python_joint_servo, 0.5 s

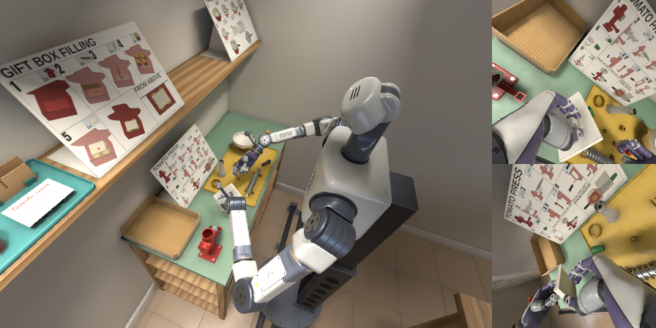R joints 15 60 -42 103 108 -36 66, 469 -171 1015, -4 100 -9, 62 -5 -78, 29, tips 15 25 125, 24 68 125, 6 69 125, -10 40 66, -21 40 59. L joints 24 25 -57 108 23 -59 130, 473 -49 970, 10 -89 -44, -62 -40 67, 17, tips 15 -29 124, 23 -61 125, 6 -61 125, -10 -43 56, -22 -42 51. Torso joints 868. Base. Camera 198 572 1891, 21 -67 -72, -93 -36 6
right.servo_j([0.258, 1.040, -0.727, 1.793, 1.882, -0.622, 1.157])
right.gripper.move(0.029)
right.move_thumb(0.015, 0.025, 0.125)
right.move_index(0.024, 0.068, 0.125)
right.move_middle(0.006, 0.069, 0.125)
right.move_ring(-0.010, 0.040, 0.066)
right.move_little(-0.021, 0.040, 0.059)
left.servo_j([0.414, 0.441, -0.994, 1.887, 0.409, -1.035, 2.271])
left.gripper.move(0.017)
left.move_thumb(0.015, -0.029, 0.124)
left.move_index(0.023, -0.061, 0.125)
left.move_middle(0.006, -0.061, 0.125)
left.move_ring(-0.010, -0.043, 0.056)
left.move_little(-0.022, -0.042, 0.051)
torso.move(0.868)
base.move(0.000, 0.000, 0.000)

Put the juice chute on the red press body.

right.servo_j([0.317, 1.004, -0.852, 1.856, 1.686, -0.524, 1.352])
right.gripper.move(0.028)
right.move_little(-0.022, 0.040, 0.059)
left.servo_j([0.325, 0.502, -0.925, 1.824, 0.563, -0.656, 2.277])
left.gripper.move(0.002)
left.move_thumb(0.017, -0.051, 0.117)
left.move_index(0.021, -0.049, 0.121)
left.move_middle(0.006, -0.052, 0.121)
